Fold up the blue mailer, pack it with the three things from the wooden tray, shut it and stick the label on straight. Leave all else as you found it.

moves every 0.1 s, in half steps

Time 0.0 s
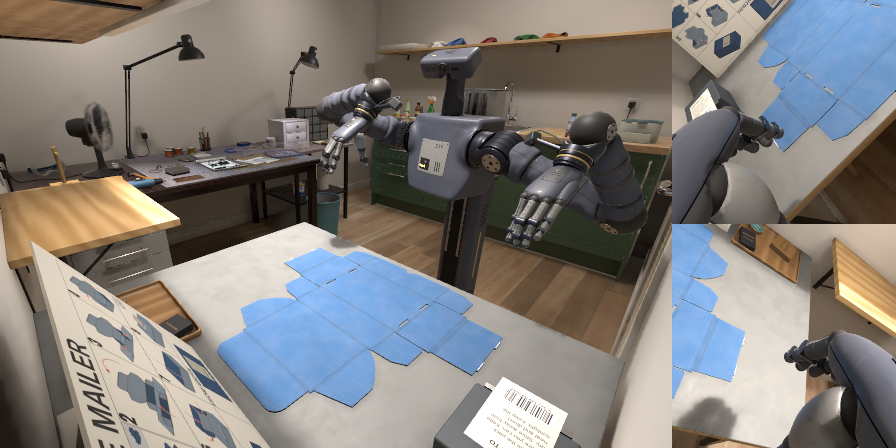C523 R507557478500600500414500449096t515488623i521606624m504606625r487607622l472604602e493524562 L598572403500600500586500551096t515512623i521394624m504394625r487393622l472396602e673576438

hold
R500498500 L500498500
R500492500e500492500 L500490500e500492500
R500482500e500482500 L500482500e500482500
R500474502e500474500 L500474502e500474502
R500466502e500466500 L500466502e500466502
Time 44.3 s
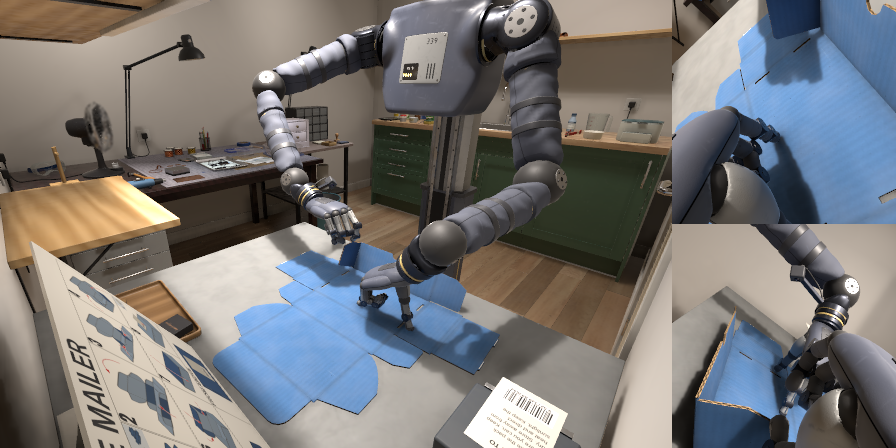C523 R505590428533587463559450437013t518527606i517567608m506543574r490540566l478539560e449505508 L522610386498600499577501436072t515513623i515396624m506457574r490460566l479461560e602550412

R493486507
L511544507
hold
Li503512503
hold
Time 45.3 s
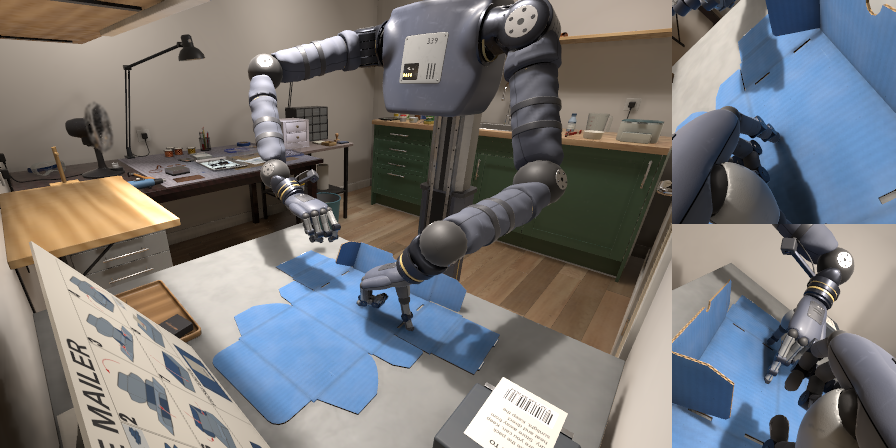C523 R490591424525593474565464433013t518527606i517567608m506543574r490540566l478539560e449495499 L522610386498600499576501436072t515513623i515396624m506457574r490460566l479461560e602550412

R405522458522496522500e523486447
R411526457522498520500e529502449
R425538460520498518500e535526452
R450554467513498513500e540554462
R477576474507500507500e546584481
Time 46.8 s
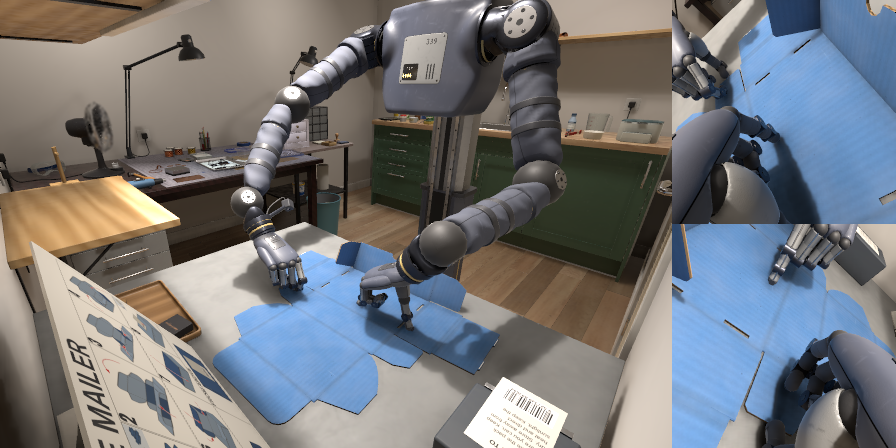C523 R472612410506600493572491431018t518523609i517567608m506543574r490540566l478539560e468516484 L522610387497600499576502435072t515514623i515396624m506457574r490460566l479461560e602550412

R514474482t498506497
R518472478t498507496
R510480485t498509495
R490498505500500496500t498510495 Lt503484504
R474522519498500496500t498509496
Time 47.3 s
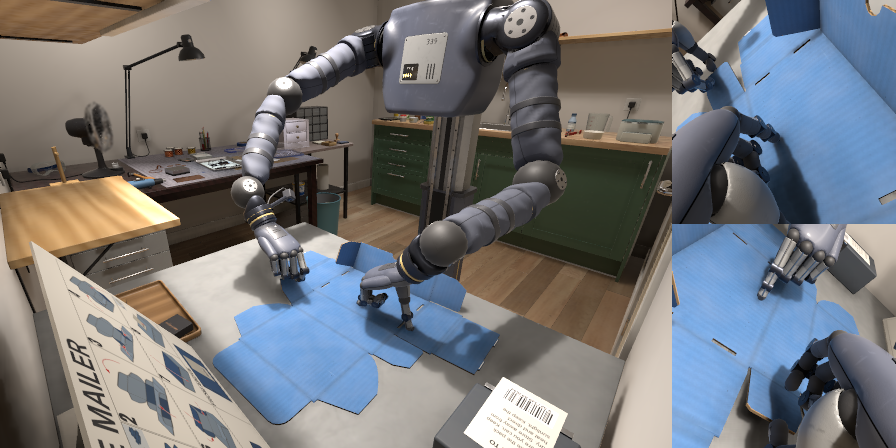C523 R473606410507599493571490431014t516527606i517567608m506543574r490540566l478539560e463511486 L522610387497600499577502436072t515514623i515396624m506457574r490460566l479461560e602550412

R473544515498500496500t500505498
R488548503497500494500t501498502 Lt503484504
R505530491t501496503 Li504513504
R510510485t501496502 L511544507t503483504
R510504483
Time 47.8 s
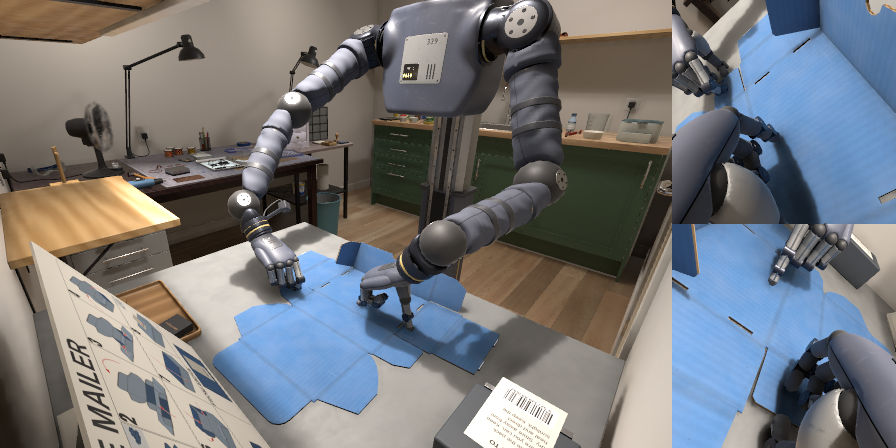C523 R471613411510599490571486431013t517528606i517567608m506543574r490540566l478539560e470520485 L522610386498600499577501436072t515513623i515396624m506457574r490460566l479461560e602550412

R510498483
R510482485500500500500
R514466482 L511544507
R525454473 Lt503482504
R538452460t499503498
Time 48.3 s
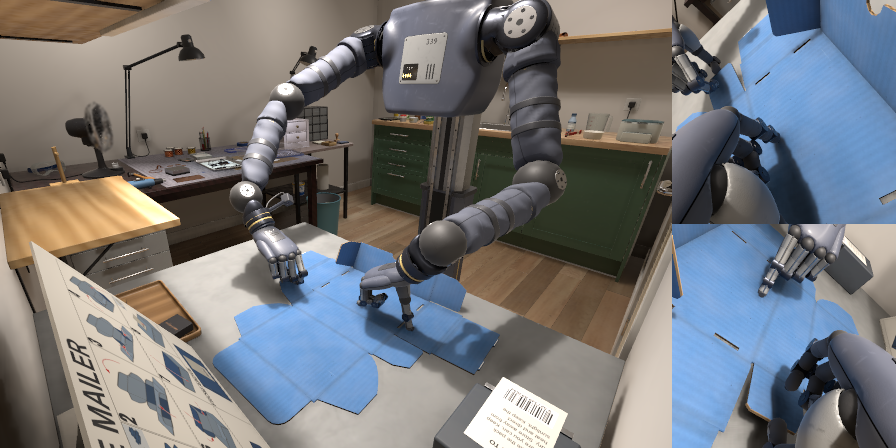C523 R473606409509599490571487431016t518525607i517567608m506543574r490540566l478539560e464513486 L522610386498600499576501436072t515514622i515396624m506457574r490460566l479461560e602550412

R557460446
R570482434 Lt503481505
R571516432t499503500
R552532442
R532536462 Li503513503
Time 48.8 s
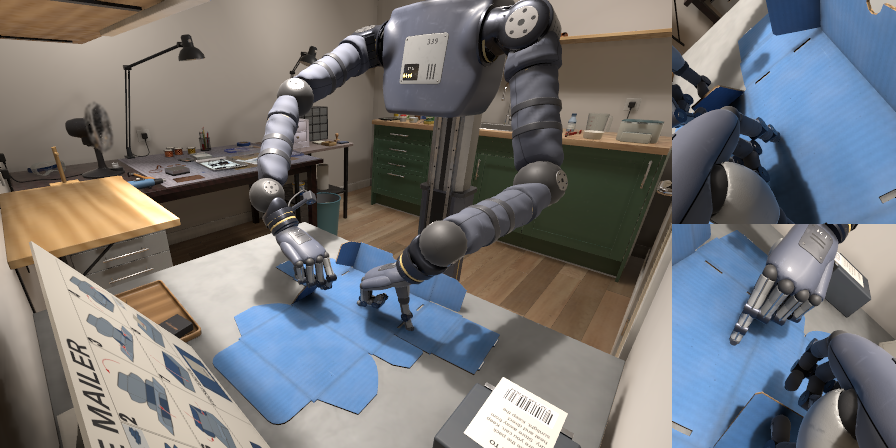C523 R489603395510599491571486431013t517528606i517567608m506543574r490540566l478539560e474513476 L522610386498600499577501436071t515512623i516396624m506457574r490460566l479461560e602550412

R516534478t500501500
R508534481t500500501 L511546507
R508534485 Lt502483504
R507522491t500499501e565530483
R498510496e518510498 Lt502483504
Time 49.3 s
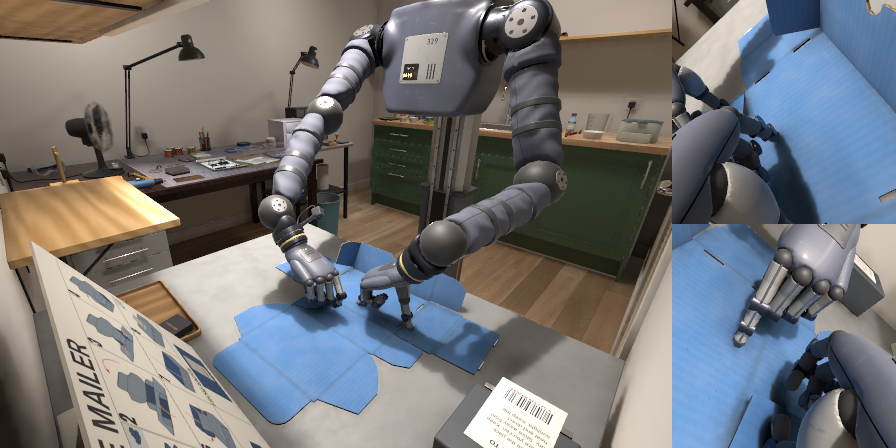C523 R493610392510599490571486431012t517528606i517567608m506543574r490540566l478539560e492522471 L522610386498600499577501436072t515513623i516395624m506457574r490460566l479461560e602550412

R486496501t501499501e448486520
R481480506e411474535
R479472508t501498500e419470535 Lt502483504
R483470508
R485472508t500499500 Li502513503
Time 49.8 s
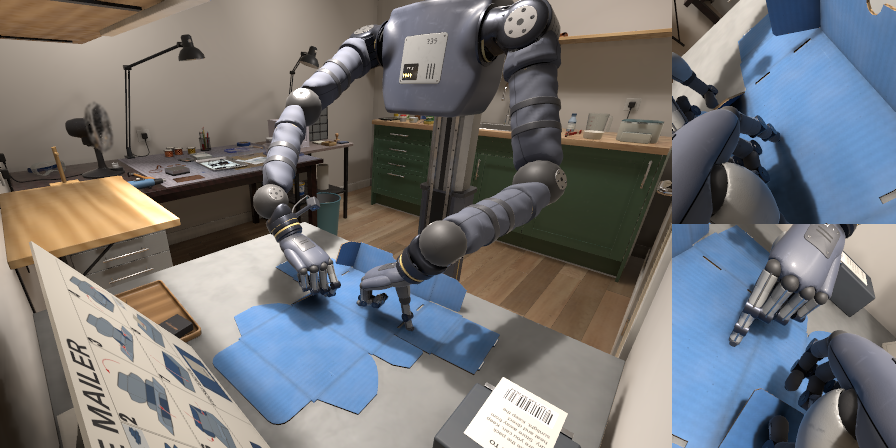C523 R490604395509599490571486431014t518526606i517567608m506543574r490540566l478539560e475517477 L522610386498600499577501436072t515513623i516396624m506457574r490460566l479461560e602550412

R474466517
R453452535
R450454537
R470476519
R492498501t500501500 L511546507
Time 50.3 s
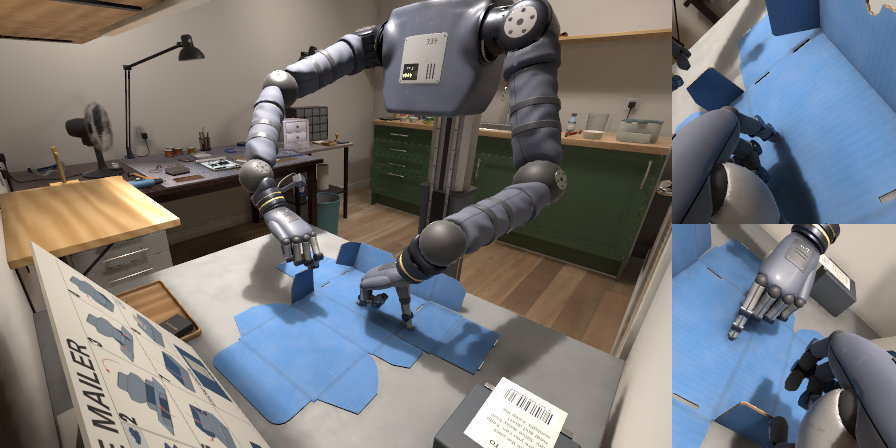C523 R481593402509599490571486431014t518526607i517567608m506543574r490540566l478539560e461507486 L522610386498600499576501436072t515513623i515396624m506457574r490460566l479461560e602550412

hold
hold
hold
R496506496
R496508496
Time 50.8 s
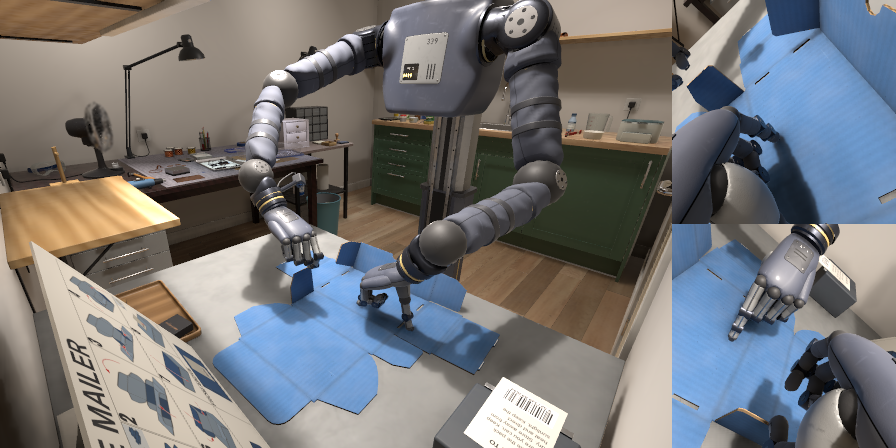C523 R481593402510599490571486431014t518527607i517567608m506543574r490540566l478539560e461507486 L522610386498600499576501436072t515513623i515396624m506457574r490460566l479461560e602550412

R495508494
Lt502482504
hold
hold
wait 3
R490500541 Li503513504
